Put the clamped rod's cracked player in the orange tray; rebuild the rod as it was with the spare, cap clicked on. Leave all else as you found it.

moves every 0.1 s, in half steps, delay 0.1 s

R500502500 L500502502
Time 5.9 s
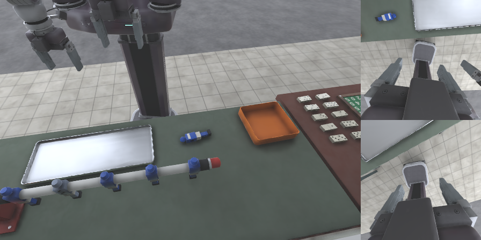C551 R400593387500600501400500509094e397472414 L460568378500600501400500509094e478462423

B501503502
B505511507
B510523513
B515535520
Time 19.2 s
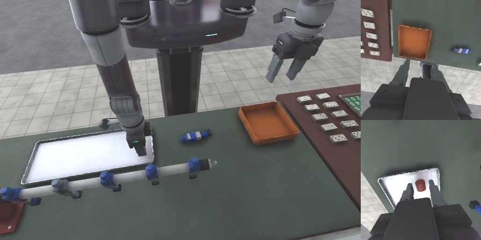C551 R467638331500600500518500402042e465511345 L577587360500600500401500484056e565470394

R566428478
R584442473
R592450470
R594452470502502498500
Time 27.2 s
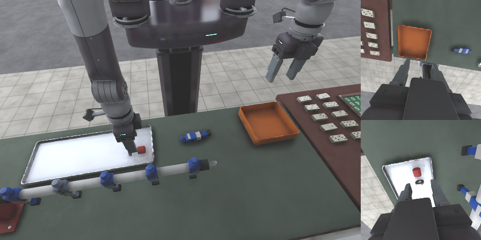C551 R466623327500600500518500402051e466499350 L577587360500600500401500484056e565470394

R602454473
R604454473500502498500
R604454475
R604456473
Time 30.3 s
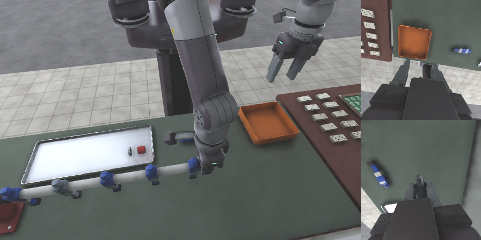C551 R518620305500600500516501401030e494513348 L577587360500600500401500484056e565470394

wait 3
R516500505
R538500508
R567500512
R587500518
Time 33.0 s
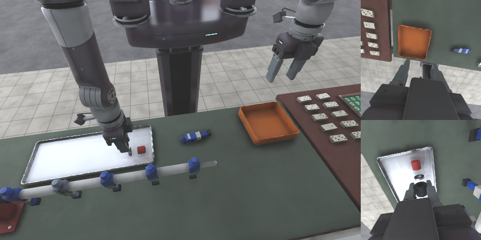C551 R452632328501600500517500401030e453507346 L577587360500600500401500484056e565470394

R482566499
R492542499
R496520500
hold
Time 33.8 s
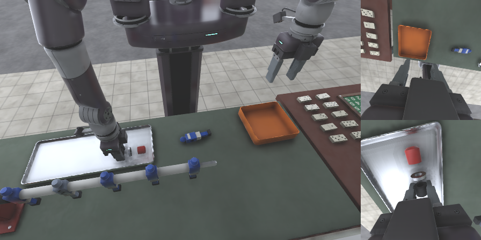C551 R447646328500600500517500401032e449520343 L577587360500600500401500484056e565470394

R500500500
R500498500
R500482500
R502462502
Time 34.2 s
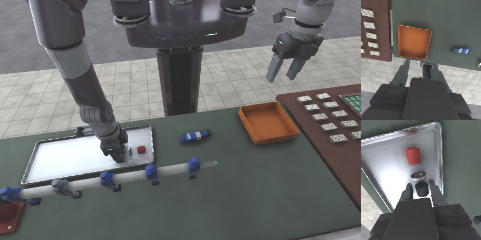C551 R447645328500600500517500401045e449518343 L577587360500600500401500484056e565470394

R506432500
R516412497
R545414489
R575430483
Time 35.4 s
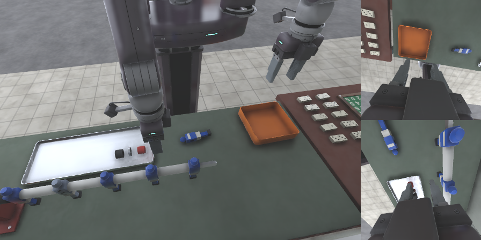C551 R490609317500600500517500401045e480493354 L577587360500600500401500484056e565470394

R597466458
R586478447
R558496448
R529506458500502498500
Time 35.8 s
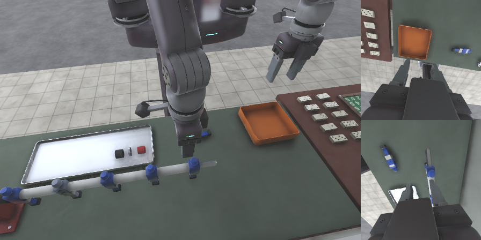C551 R508602308500600500517500401045e488497353 L577587360500600500401500484056e565470394

R510508477
hold
R500502500
hold
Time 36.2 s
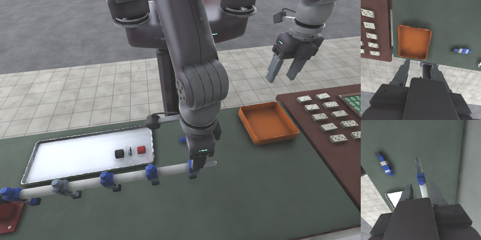C551 R511604304500600501516501401045e488500351 L577587360500600500401500484056e565470394

hold
hold
R498512502500500500492
R500526502
R500546502
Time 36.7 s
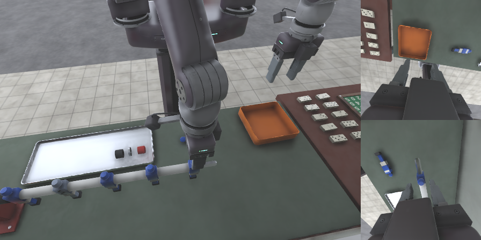C551 R510605304500600501516501401037e489502350 L577587360500600500401500484056e565470394

R500558500
R498552502
R500534502
R500518504
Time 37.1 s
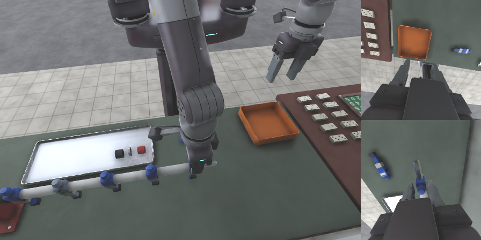C551 R511615304500600501516501401037e490508348 L577587360500600500401500484056e565470394

hold
hold
R498500500500500500482
hold
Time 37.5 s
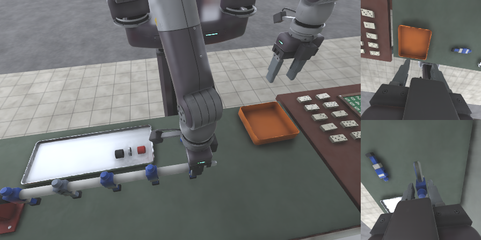C551 R511616304500600501516500401037e490509347 L577587360500600500401500484056e565470394

hold
hold
hold
R500502502498500500493
R500502502498500500504
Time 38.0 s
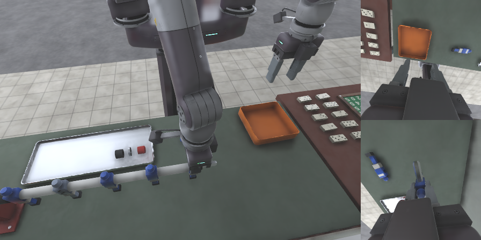C551 R511616303500600500516500401024e490509348 L577587360500600500401500484056e565470394

hold
hold
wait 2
R514500505
R532500508
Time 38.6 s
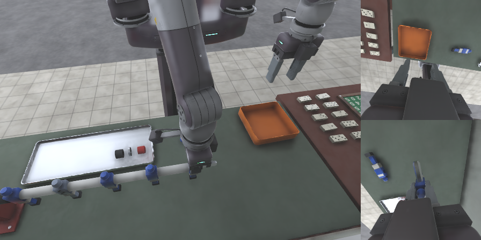C551 R511616304500600500516500401024e491509348 L577587360500600500401500484056e565470394

R555500512
R577500515
R589500516
R589500520
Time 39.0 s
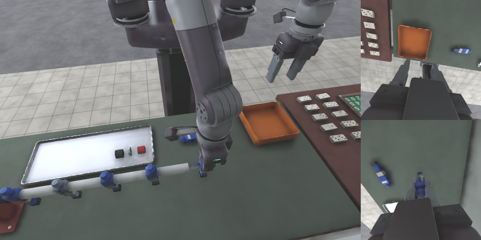C551 R523616306500600500516500401024e499512350 L577587360500600500401500484056e565470394

R572494533
R545488549
R502482568
R461480582
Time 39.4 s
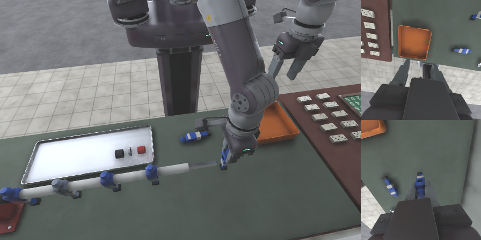C551 R536615313500600499516499401024e504508356 L577587360500600500401500484056e565470394

R421484573502500500500
R396492555
R385498539
R384500530
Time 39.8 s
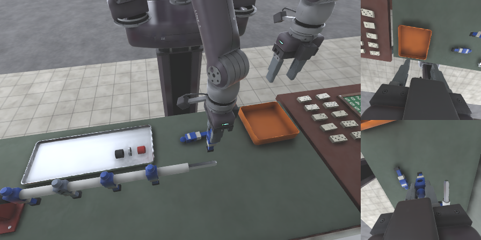C551 R520612327501600500516499401024e495496360 L577587360500600500401500484056e565470394

R382502530
R382502530500498502500
R382502530
R382502530
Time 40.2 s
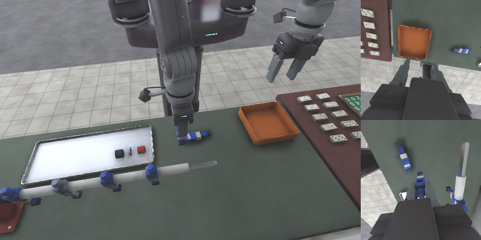C551 R496612333501600500517500401024e482490360 L577587360500600500401500484056e565470394

R380502530
R380502530
R382502530
R382502530
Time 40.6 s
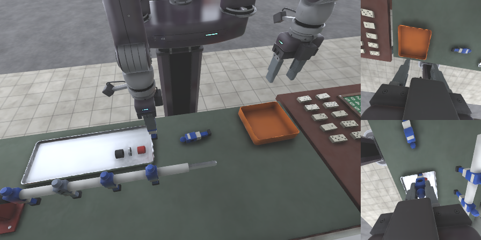C551 R472612338501600500517500401024e466487360 L577587360500600500401500484056e565470394

R380502530
R380504532
R384514530e416506501 Le500500502
R392528527
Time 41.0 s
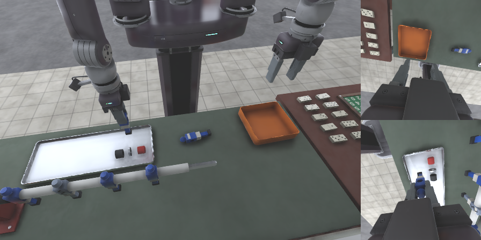C551 R449612344501600500517499401024e448487362 L577587360500600500401500484056e565470394

R421552517
R451570507
R476560502500498504500
R488540501e487536485
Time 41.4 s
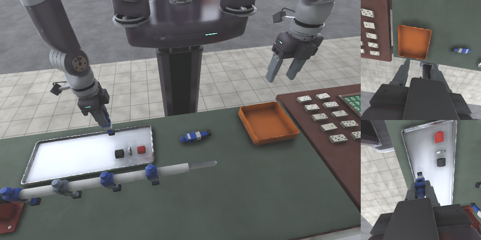C551 R435621347501600500517500401024e439495359 L576587360500600500401500484056e565470394

R496520502e498518496 Le500500500
hold
hold
hold
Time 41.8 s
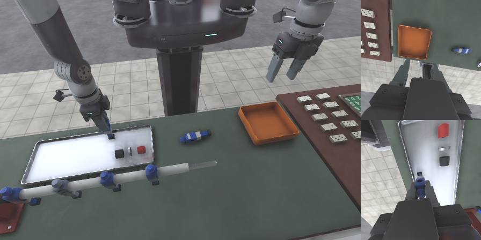C551 R434626347500600500518500402024e438499357 L577587360500600500401500484056e565470394

hold
hold
R500502502500500500515
hold
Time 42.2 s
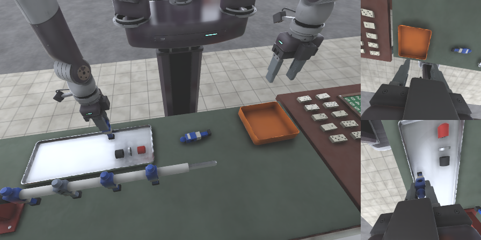C551 R434626347500600500518500402024e438499357 L577587360500600500401500484056e565470394

hold
hold
R500492500
R500478500
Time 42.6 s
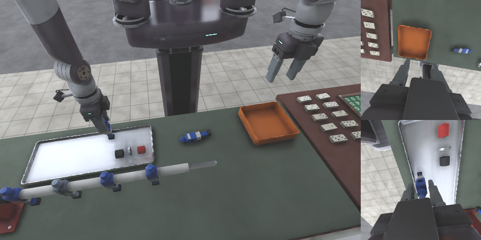C551 R434626347500600500518500402039e437500357 L577587360500600500401500484056e565470394

R502452500
R504424500
R519418491500500500505
R542434477
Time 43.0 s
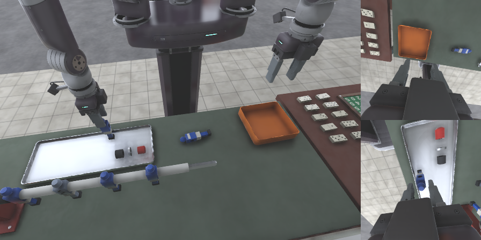C551 R435614347500600500517500402042e442487364 L576587360500600500401500484056e565470394

R565456460
R581476449
R592486444
R596490442500502498500
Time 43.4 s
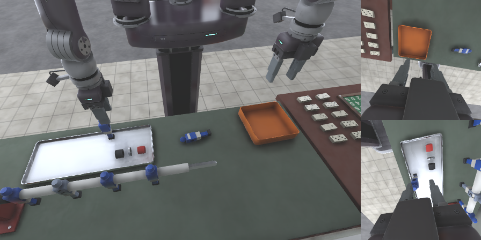C551 R448606338499600500517500402044e454483363 L577587360500600500401500484056e565470394

R596490444
R596490444
R596490442
R598490442
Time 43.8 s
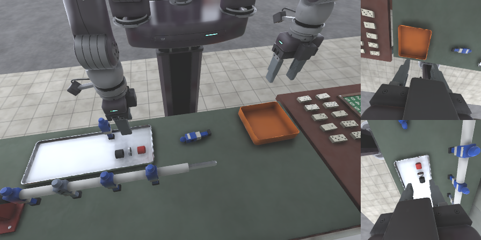C551 R467603326499600500517501401044e466485360 L577587360500600500401500484056e565470394

R596492442
R594494440
R586502435
R573518429
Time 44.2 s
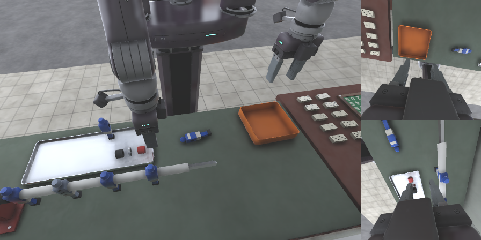C551 R484602316499600500517501401044e474489357 L577587360500600500401500484056e565470394

R550528433
R527530450
R512522471
hold
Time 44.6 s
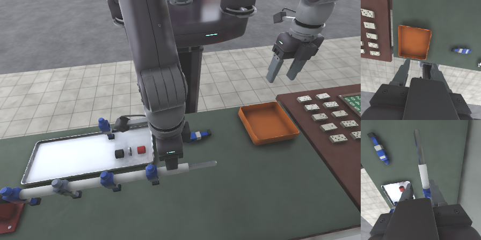C551 R496607302499600501517501401044e481500349 L577587360500600500401500484056e565470394

hold
hold
hold
hold
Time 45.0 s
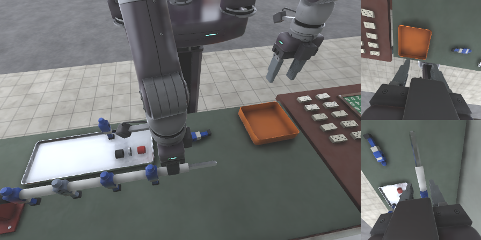C551 R496607301500600500517500401044e481501349 L577587360500600500401500484056e565470394

R500512500500502498492
R500524500
R500542500500500500500
R500552500
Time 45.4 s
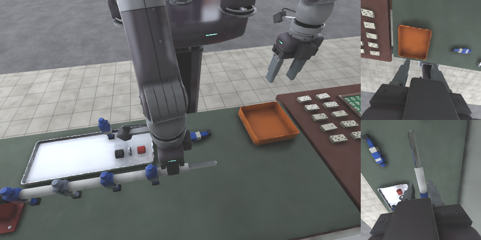C551 R496610301500600500516500401036e481502348 L577587360500600500401500484056e565470394

R500548500
R500534502
R500518502
hold
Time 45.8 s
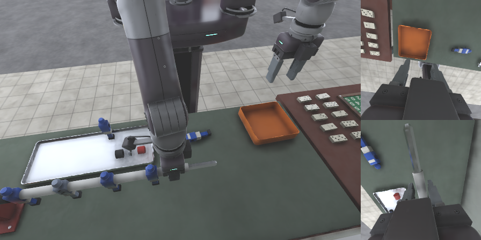C551 R496619301500600500516500401036e482509345 L577587360500600500401500484056e565470394

hold
R498500502500500500482
hold
hold
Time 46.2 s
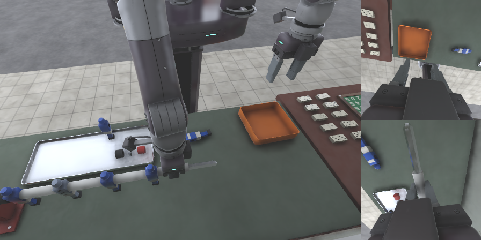C551 R496619301500600501516501401023e482509345 L577587360500600500401500484056e565470394

hold
R500500502500500500493
R500500502500500500504
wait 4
R514500503
R534500506
R559500510
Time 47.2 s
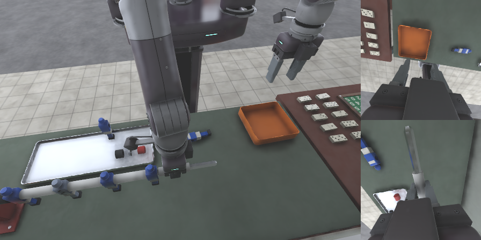C551 R499619302500600501516501401023e484510345 L577587360500600500401500484056e565470394

R581500513
R593500516
R597500516
R597500516
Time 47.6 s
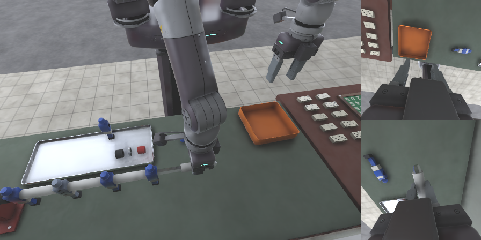C551 R517619304499600501516501401023e494513348 L577587360500600500401500484056e565470394

R597500516
R597500516
R593500518
R572502531
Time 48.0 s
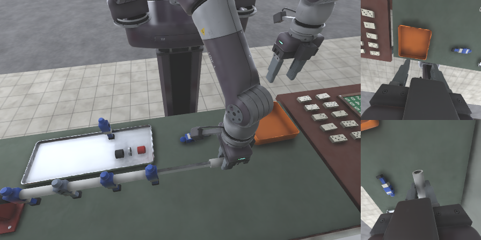C551 R537619308499600501516501401023e505519352 L577587360500600500401500484056e565470394

R543502547
R500502566
R457504577500500498500
R418504559
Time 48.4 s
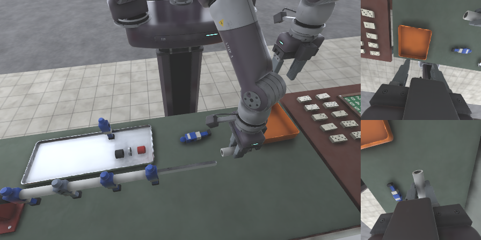C551 R541619318500600500516500401023e508516356 L577587360500600500401500484056e565470394

R394506529
R383510508
R382512500
R380510500
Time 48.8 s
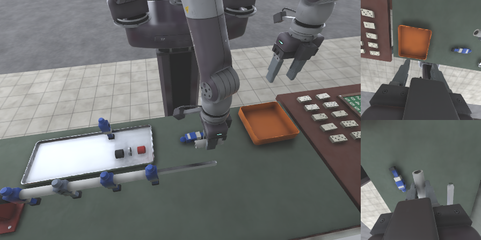C551 R520620324501600500516500401023e499505356 L577587360500600500401500484056e565470394

R380510500
R380510498
R380510498
R380510500
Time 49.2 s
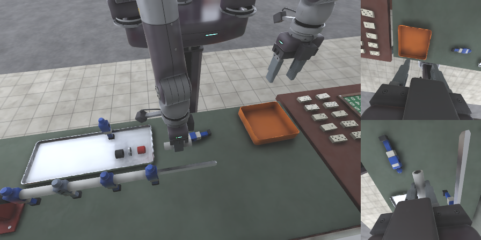C551 R493622323501600500516500401023e482502352 L577587360500600500401500484056e565470394

R380510500500498504500
R380510500
R380510498
R378510498
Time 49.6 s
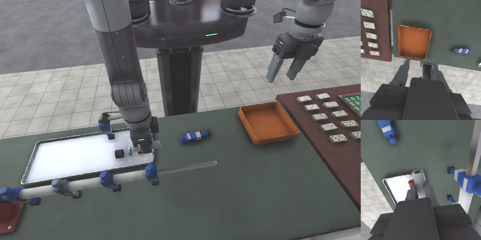C551 R469624323501600500517500401023e466502349 L577587360500600500401500484056e565470394

R378510500
R380510500
R380510500
R380510500
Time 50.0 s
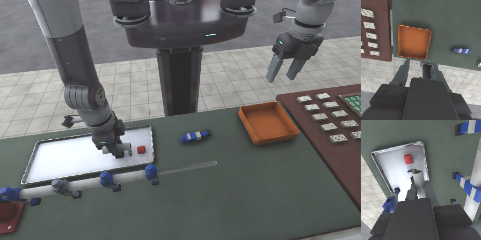C551 R445626322501600500517500401023e449504349 L577587360500600500401500484056e565470394

R380508500
R380510500
R382514502
R388530501
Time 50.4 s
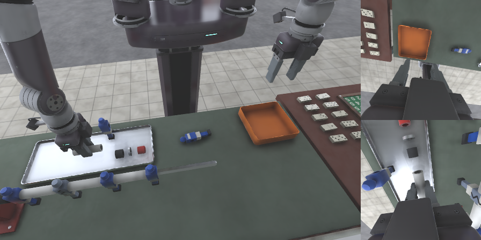C551 R422628322501600500517500401023e433508351 L577587360500600500401500484056e565470394

R402548500
R430570499
R460580499
R482566501
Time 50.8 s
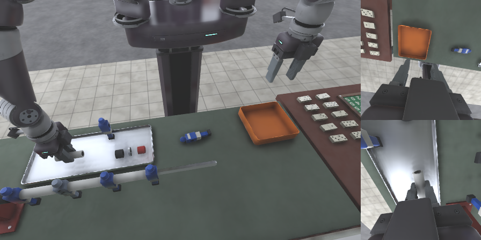C551 R408639321501600501517501401023e424518351 L576587360500600500401500484056e565470394

R492540499
R496518500
hold
R500502502
